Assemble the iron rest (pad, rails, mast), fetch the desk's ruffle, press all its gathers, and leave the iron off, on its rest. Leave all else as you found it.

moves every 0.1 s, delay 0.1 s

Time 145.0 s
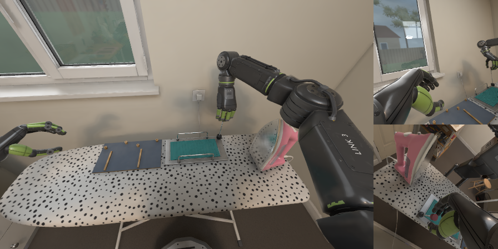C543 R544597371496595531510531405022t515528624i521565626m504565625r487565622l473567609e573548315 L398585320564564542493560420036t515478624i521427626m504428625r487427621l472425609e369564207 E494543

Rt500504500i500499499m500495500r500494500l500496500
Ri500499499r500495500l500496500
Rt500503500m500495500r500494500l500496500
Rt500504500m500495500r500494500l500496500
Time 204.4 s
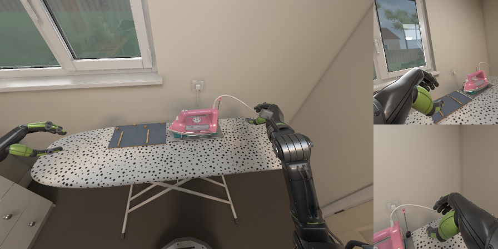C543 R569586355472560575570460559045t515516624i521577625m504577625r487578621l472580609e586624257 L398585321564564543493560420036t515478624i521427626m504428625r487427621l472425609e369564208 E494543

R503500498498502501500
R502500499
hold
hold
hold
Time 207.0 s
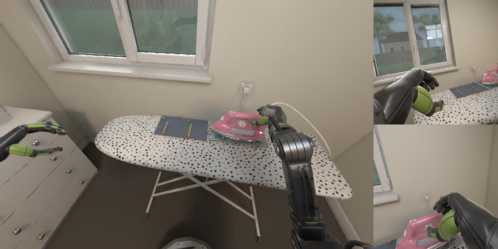C543 R570586354473562574573463558045t515516624i521577625m504577625r487578621l472580609e584624259 L398585320564564542493560420036t515478624i521427626m504428625r487427621l472425609e368563204 E494543

B493525570
B492526573
B492526575
B492528579
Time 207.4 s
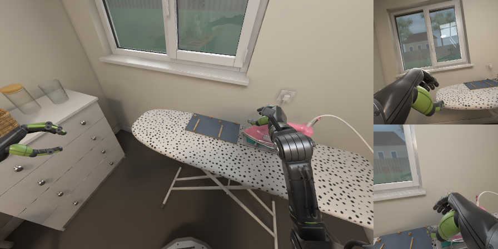C543 R570586354473562574573463558045t515516624i521577625m504577625r487578621l472580609e586624258 L398585320564564542493560420036t515478624i521427626m504428625r487427621l472425609e369564208 E494543

B491529582
B491529583
B491529584
B490530585
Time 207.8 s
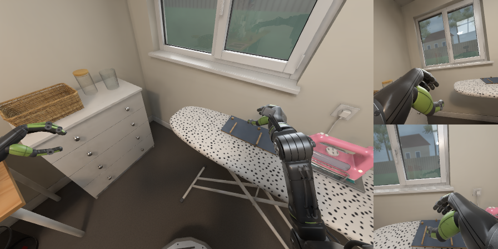C543 R570586354473562574573463558045t515516624i521577625m504577625r487578621l472580609e586624257 L398585320564564542493560420036t515478624i521427626m504428625r487427621l472425609e369564207 E494543

B490530586
B490531587
B491530586
B491530586
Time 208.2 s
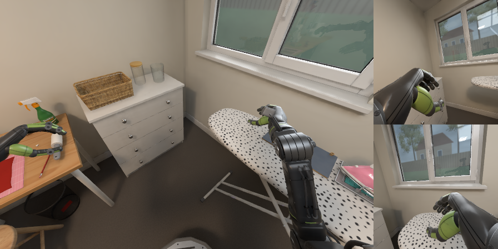C543 R570586354473562574573463558045t515516624i521577625m504577625r487578621l472580609e586624257 L398585320564564542493560420036t515478624i521427626m504428625r487427621l472425609e369564207 E494543

B491530585
B491530585
B491529584
B491528580
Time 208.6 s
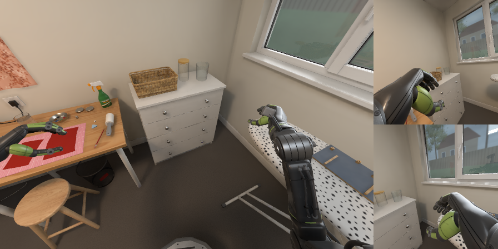C543 R570586354473562574573463558045t515516624i521577625m504577625r487578621l472580609e583624259 L398585320564564542493560420036t515478624i521427626m504428625r487427621l472425609e368564203 E494543

B491528579
B492527577
B492527575
B492525570
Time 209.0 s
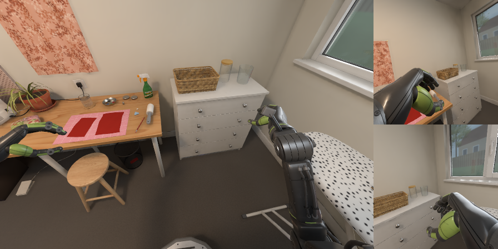C543 R570586354473562574573463558045t515516624i521577625m504577625r487578621l472580609e586624258 L398585321564564543493560420036t515478624i521427626m504428625r487427621l472425609e369564208 E494543

B493524567
B494522564
B494521559
B494520555
